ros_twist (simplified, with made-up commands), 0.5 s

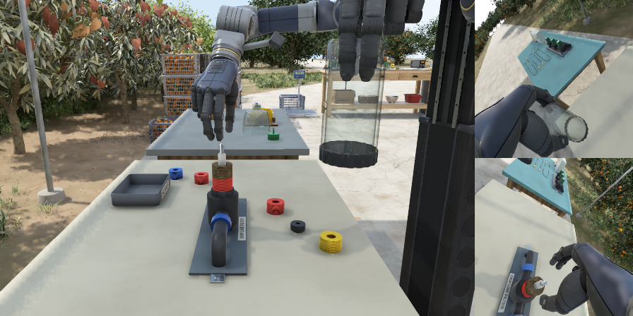R 513 7 221, 0 0 -100, 63 78 0, 56, tips 15 11 125, 24 82 126, 6 82 126, -10 40 66, -21 39 60. L 481 380 357, 0 0 -100, -55 -84 0, 50, tips 16 -14 124, 24 -78 125, 7 -78 125, -10 -43 56, -22 -41 51. Base. Camera 717 706 369, -31 -91 -27, -95 32 -1

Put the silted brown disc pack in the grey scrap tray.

right_twist: {linear: {x: 0.002, y: 0.001, z: -0.128}, angular: {x: 0.00, y: 0.00, z: -0.02}}
right_gripper: {position: 0.043}
right_thumb: {thumb_x: 0.000, thumb_y: 0.013, thumb_z: 0.000}
right_index: {index_x: 0.000, index_y: -0.016, index_z: 0.000}
right_middle: {middle_x: 0.000, middle_y: -0.014, middle_z: 0.000}
right_ring: {ring_x: 0.000, ring_y: 0.000, ring_z: 0.000}
right_little: {little_x: 0.000, little_y: 0.000, little_z: 0.000}
left_twist: {linear: {x: 0.000, y: -0.001, z: 0.000}, angular: {x: 0.00, y: 0.00, z: 0.00}}
left_gripper: {position: 0.035}
left_thumb: {thumb_x: 0.000, thumb_y: 0.000, thumb_z: 0.000}
left_index: {index_x: 0.000, index_y: 0.000, index_z: 0.000}
left_middle: {middle_x: 0.000, middle_y: 0.000, middle_z: 0.000}
left_ring: {ring_x: 0.000, ring_y: 0.000, ring_z: 0.000}
left_little: {little_x: 0.000, little_y: 0.000, little_z: 0.000}
cmd_vel: {linear: {x: 0.000, y: 0.000}, angular: {z: 0.000}}
